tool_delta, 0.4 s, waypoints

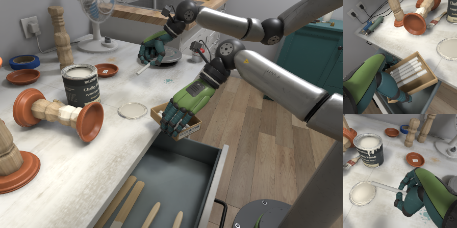R -54 344 764, -10 90 -42, -87 12 47, 0, tips 17 35 106, 19 55 108, 6 45 63, -10 42 56, -22 42 51. L 50 386 509, -9 99 14, 79 -1 61, 86, tips 14 4 125, 21 -97 126, 4 -96 125, -12 -96 122, -28 -99 105. Camera 586, 4 58 81, 100 -8 0

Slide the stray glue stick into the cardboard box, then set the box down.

R507468499524489478499t501504497i501495497m500500500r500500501l500500500 L556501503493499531485t500483502i500508501m500505500r500504500l501501500
